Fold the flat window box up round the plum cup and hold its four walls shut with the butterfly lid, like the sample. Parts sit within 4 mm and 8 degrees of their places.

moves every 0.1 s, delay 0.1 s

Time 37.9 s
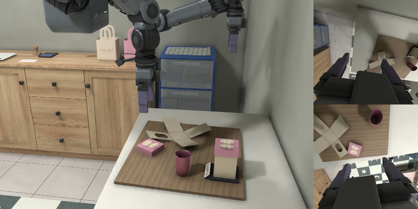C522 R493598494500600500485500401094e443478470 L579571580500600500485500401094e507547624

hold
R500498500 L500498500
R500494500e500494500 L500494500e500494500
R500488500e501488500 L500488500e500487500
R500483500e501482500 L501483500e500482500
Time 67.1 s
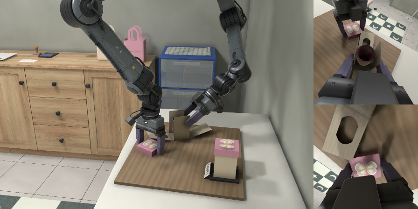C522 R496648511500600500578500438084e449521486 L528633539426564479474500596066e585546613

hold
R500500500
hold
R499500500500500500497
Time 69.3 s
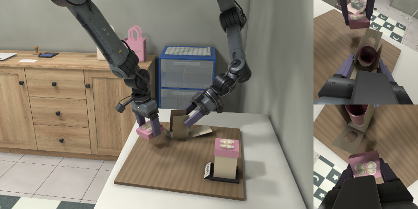C522 R496633518522597512563495423072e443506479 L528633539426564479474500596066e585546613

R500495513508512489500
R501495512508511488500
R500495512507511488500
R499495512507511489500
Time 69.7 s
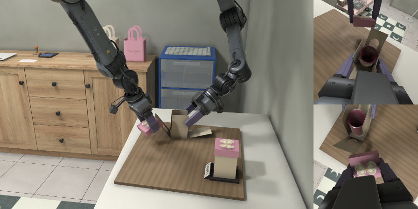C522 R496631524543589517545495411072e439504483 L528633539426564480474500596066e585546613

R500495512507511489500
R500496511507511489500
R499498511507511490500
R500504507505507493500
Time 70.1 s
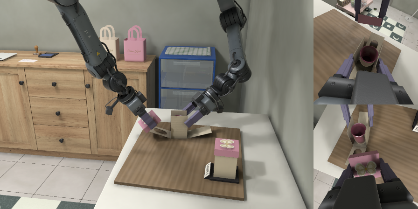C522 R496629529558580518531499405072e435506488 L528633539426564480474500596066e585546613

R500509503
R501507500
hold
hold
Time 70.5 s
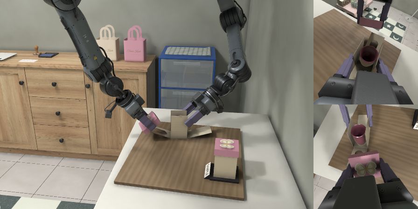C522 R496632530562577518527500404072e434509492 L528633539426564480474500596066e585546613

hold
Le504498499
L500500499e509495497
Le512493495
Le513492495
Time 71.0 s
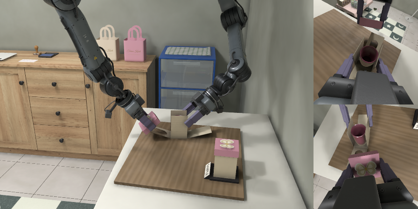C522 R496632530562577518527500404072e434509492 L528633539426564479474500596066e587545613

Le513492495
Le512492494
R500500503500503500500 L500500501500503500500
R499500510500508500500 L500499502500507500500
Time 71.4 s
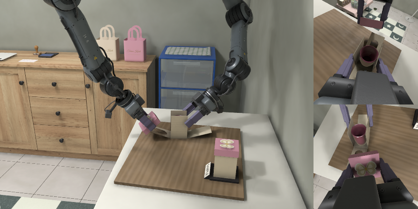C522 R496632530562577518527500404072e434509492 L528634539426564479473500596066e593542610

R498500516500512500500 L499500502500511500500
R498500520500515500500 L499500502500515500500
R497500518500515501500 L500500502500515500500
R497500517500513501500 L501500502500512500500
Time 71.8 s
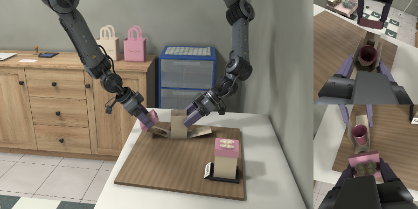C522 R495632536564577507511500401072e430512501 L528633540424564491489500599066e590538600

R499501511499508500500 L500500502500508500500
R500501505500503500500
hold
R501499499500500500500
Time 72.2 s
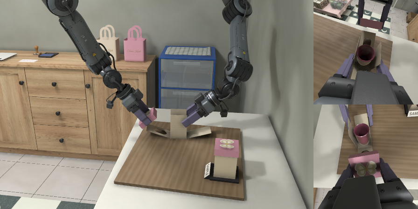C522 R495632541563577499498500400072e428514509 L528633540423564501502501600066e585534592

L500500500
hold
R500500500 Le503497498
Re502501498
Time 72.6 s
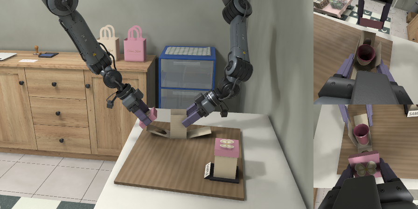C522 R495632541563577499498500400072e428514509 L528633540423564501502500600066e585533592

Le506496498
R499502501500501500500 L500500500500501500500
R499503502500503500500
R500507502 L499500499500501500500
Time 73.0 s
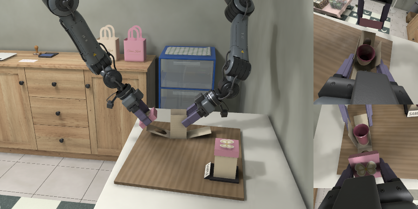C522 R495632541564577499497500400072e428514509 L528633540423564502502500600066e586532591

R501512501 L500500499500502500500
R503515499
R505515500500500501500
R507510500
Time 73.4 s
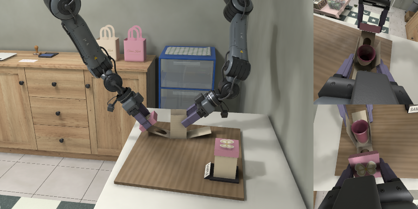C522 R495637541564577497495500400072e429518513 L528633540423564503504501600066e585532590

R508505499
R508501499
R508499500
R507495500
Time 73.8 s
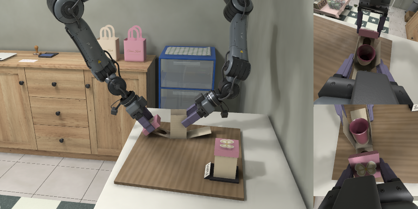C522 R499639541563578497495500400072e431520514 L528633540423564503504501600066e585532590

R506490499
R505486500
R506484500
R508483500
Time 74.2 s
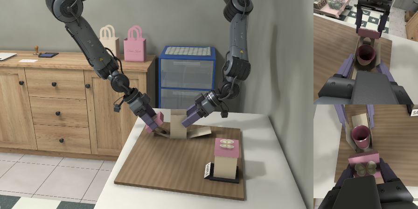C522 R502635541563578497495500400072e430518511 L528633540423564503504501600066e585532590

R511483499
R512485500500500501500
R514487499500500502500
R518488499500500505500
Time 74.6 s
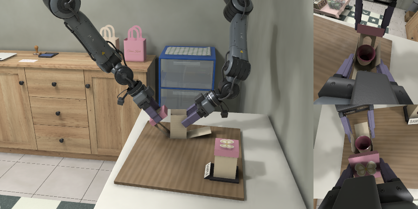C522 R506628541562579497496500400072e429515508 L528633540423564503504501600066e585532590

R521490499500500508500
R521493499501500510500
R521496499501500512500
R519498499500500513500
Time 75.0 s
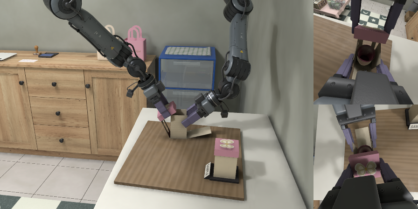C522 R515624540551586498495500400072e432518506 L528633540423564503504501600066e585532590

R517500500500500513500
R512501500501500512500
R509501499501500511500
R505500499500500507500
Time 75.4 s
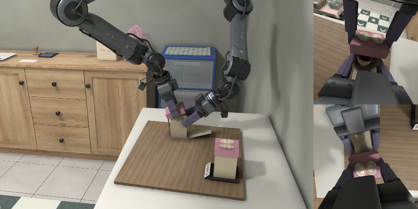C522 R521624540534594498496500400072e436524507 L528633540423564503504501600066e585532590

R502500500
R500500500500500501500
R500500500
hold
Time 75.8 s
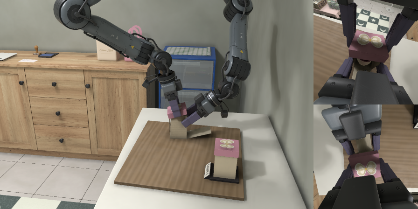C522 R522624540529596498495500400072e437525508 L528633540423564503504501600066e585532590

hold
L500500500500500500514
hold
hold
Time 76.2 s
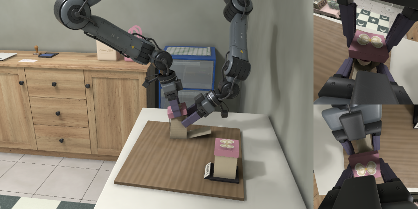C522 R522624540529596498495500400072e437525508 L528633540423564503504501600068e585532590

hold
hold
L510494500
L526486499500500499500
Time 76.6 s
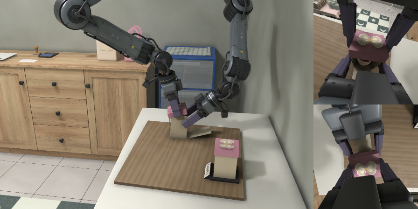C522 R522624540529596498495500400072e437525508 L528633540423564503505501600080e585532590

L529486499
L514492499e515492500
L500498500501500501460e507494497
L513504499500500497460
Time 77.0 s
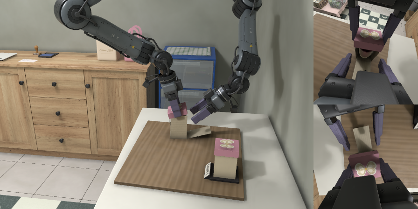C522 R522624540529596498495500400072e437525508 L537628540424565503504500600080e594528591

L536511499499500490460
L549518499499500486460
L549524498500500485474
L535529498500500487500
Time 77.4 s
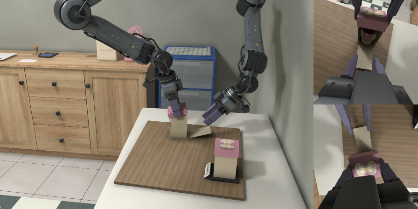C522 R523624540529596498495500400072e437525507 L552634539434575503504500600040e597526590

L518532500500500490500
L502525500e473508494
L492512499499500498500e489503498
L489498501500500499500e507499502
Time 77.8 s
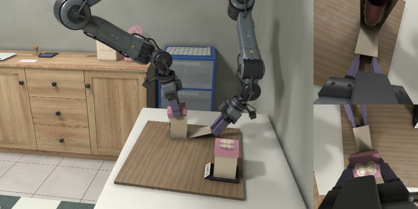C522 R522624540529596498495500400072e437525507 L559645539444582503505500600034e586528586

L487486501500500501500
L486479500500500503500
L485479500500500505500
L481483500500500508500
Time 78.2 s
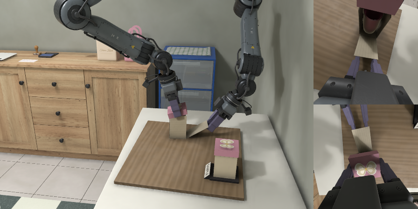C522 R523624540529596498495500400072e437525507 L552638539441580502504500600034e595526589

L479486501501500509500
L478489502501500509500
L479492501500500509500
L480495501500500509500
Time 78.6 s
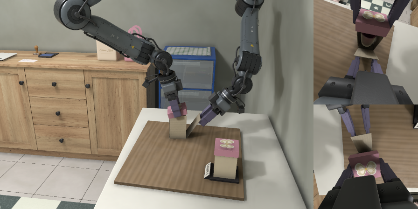C522 R522624540529596498495500400072e437525507 L544634539432573503504500600034e595526590

L480496500500500508500
L482498501500500506500
L486500501500500504500
L490501501
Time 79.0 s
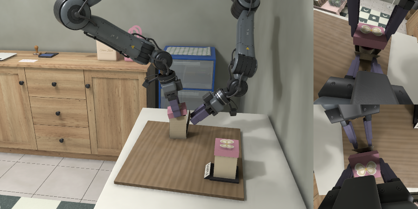C522 R522624540529596498495500400072e437525507 L536632540424565503504500600034e592528590

L493500500500500501500
R501502500500500503500 L496499500
R501503500501500508500
R502504500501500511500
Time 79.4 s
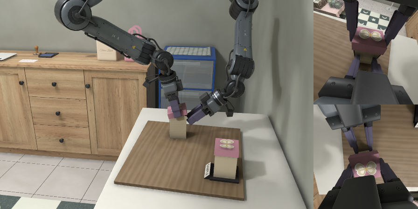C522 R523625540524597499495500400072e438527508 L533632540423564503504500600034e590529590

R502504500501500513500
R501505500501500514500 L503500500
R500505500500500514500 L508500499
R500504500500500510500 L515496499500500499500
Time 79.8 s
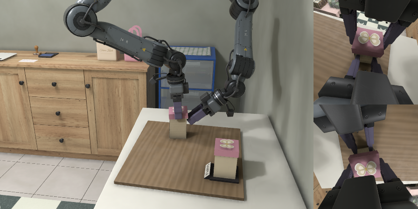C522 R523627540506600500495500400072e441532513 L534632540423564503504500600034e590529590

L522491499500500497500
R500501500500500501500 L519492499500500497500
hold
L500499500
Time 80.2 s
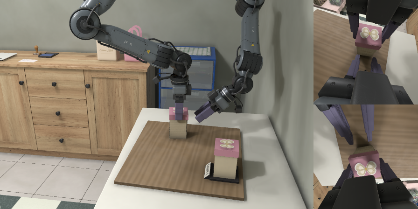C522 R523627540500600500496500400072e443535520 L542630539426567503504500600034e596526590

hold
hold
hold
L501499500500500499540
R499501500500500501500 L509491500500500498540
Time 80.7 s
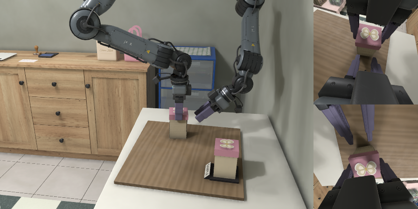C522 R523627540500600500495500400072e443536520 L541629539426567503504500600034e596526590

R499502500 L518483500500500497540
R500503500 L523479500500500497540
R500503500500500500520 L520480499500500497540
R500502500 L512488499
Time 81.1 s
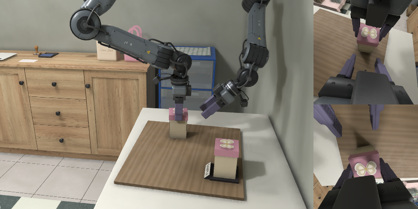C522 R523628540499600500495500400072e444536520 L549622539429570503504500600071e607520594

hold
R499501500
hold
hold
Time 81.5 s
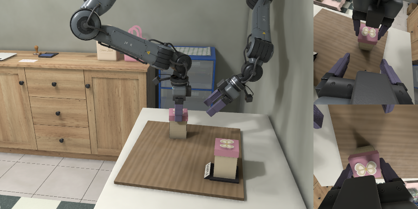C522 R523629540499600500495500400091e444536520 L551620539429571503504500600090e608520594

hold
hold
R500488500
R500475500
R500464500
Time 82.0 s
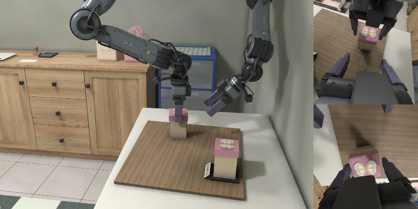C522 R523625540499600500495500400092e442535521 L551620539429571503504500600090e608520594

R500459500
R500463500
R500471500
R500484500
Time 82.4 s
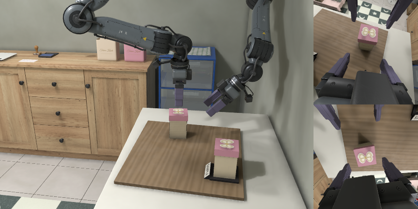C522 R523609540499600500495500400092e436531531 L551620539429571503504500600090e607520594

R500495500
hold
hold
hold
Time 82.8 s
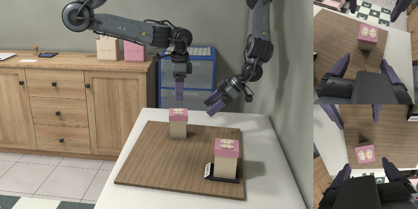C522 R523606540499600500495500400092e436531532 L551620539429571503504500600090e608520594

hold
hold
hold
hold
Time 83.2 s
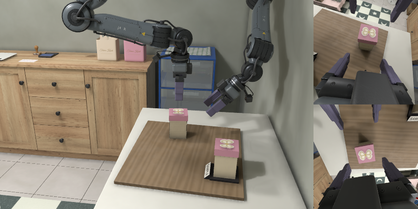C522 R523606540499600500495500400092e436531532 L551620539429571503504500600090e608520594

hold
hold
hold
hold
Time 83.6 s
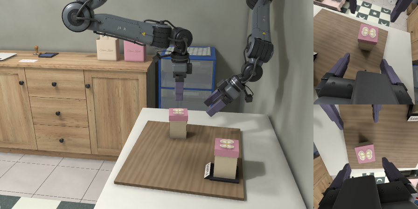C522 R523606540499600500495500400092e436531532 L551620539429571503504500600090e608520594

done
